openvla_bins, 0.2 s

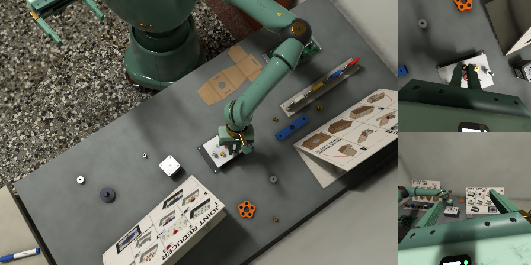R -288 -253 798, 67 75 -2, -70 61 -36, 110. L 121 63 1153, 2 58 81, -100 6 -3, 13. Base. Camera 1241, 0 -22 -98

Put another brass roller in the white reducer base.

128 128 128 128 128 128 255 128 129 130 128 128 128 0 128 128 128
